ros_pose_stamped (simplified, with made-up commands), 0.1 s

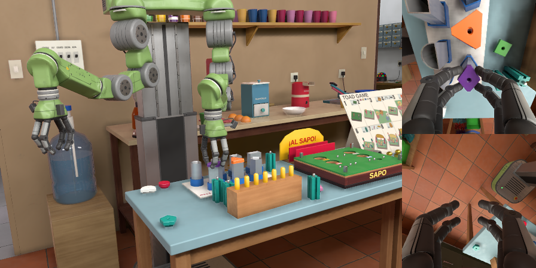R 309 -525 1001, 0 0 -100, -58 82 0, 34, tips 19 -25 146, 18 25 146, -18 25 146, -18 -25 146. L 435 -42 902, 0 0 -100, 100 -5 0, 20, tips 19 18 146, 18 -19 146, -18 -19 146, -18 19 146. Base. Camera 1460 -588 1236, -88 43 -20, 45 89 -5
right_pose: {position: {x: 0.3095, y: -0.5252, z: 1.0011}, orientation: {x: -0.302, y: 0.953, z: 0.001, w: 0.002}}
right_gripper: {position: 0.0340}
right_thumb: {thumb_x: 0.0187, thumb_y: -0.0250, thumb_z: 0.1461}
right_index: {index_x: 0.0184, index_y: 0.0250, index_z: 0.1461}
right_middle: {middle_x: -0.0184, middle_y: 0.0248, middle_z: 0.1462}
right_ring: {ring_x: -0.0184, ring_y: -0.0254, ring_z: 0.1462}
left_pose: {position: {x: 0.4351, y: -0.0421, z: 0.9015}, orientation: {x: 0.723, y: 0.690, z: 0.000, w: 0.000}}
left_gripper: {position: 0.0204}
left_thumb: {thumb_x: 0.0189, thumb_y: 0.0176, thumb_z: 0.1459}
left_index: {index_x: 0.0184, index_y: -0.0188, index_z: 0.1459}
left_middle: {middle_x: -0.0184, middle_y: -0.0187, middle_z: 0.1464}
left_ring: {ring_x: -0.0184, ring_y: 0.0185, ring_z: 0.1463}
base: {forward: 0.0000, left: 0.0000, turn_left: 0.000}

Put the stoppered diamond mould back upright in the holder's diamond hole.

right_thumb: {thumb_x: 0.0187, thumb_y: -0.0251, thumb_z: 0.1461}
right_index: {index_x: 0.0184, index_y: 0.0251, index_z: 0.1460}
right_middle: {middle_x: -0.0184, middle_y: 0.0246, middle_z: 0.1461}
right_ring: {ring_x: -0.0184, ring_y: -0.0255, ring_z: 0.1461}
left_pose: {position: {x: 0.4349, y: -0.0421, z: 0.9008}, orientation: {x: 0.723, y: 0.690, z: 0.000, w: 0.000}}
left_gripper: {position: 0.0224}
left_thumb: {thumb_x: 0.0190, thumb_y: 0.0191, thumb_z: 0.1459}
left_index: {index_x: 0.0184, index_y: -0.0205, index_z: 0.1459}
left_middle: {middle_x: -0.0184, middle_y: -0.0205, middle_z: 0.1463}
left_ring: {ring_x: -0.0184, ring_y: 0.0199, ring_z: 0.1463}
base: {forward: -0.0001, left: -0.0001, turn_left: 0.000}
